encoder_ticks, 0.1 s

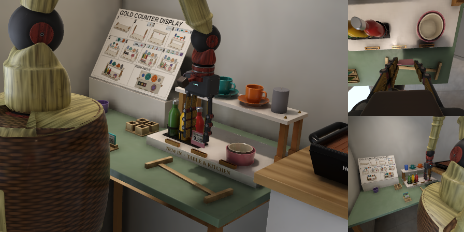R joints 38 10 42 102 1 26 -23, 395 -282 91, 0 1 -100, -28 -96 -1, 49. Torso joints 263. Base. Camera -961 -854 635, 85 41 -32, 45 -89 5
2482,2167,2531,3205,2062,2340,1783,49,263,0,0,2048

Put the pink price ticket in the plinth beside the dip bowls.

2531,2221,2505,3135,2046,2377,1748,45,263,0,0,2048
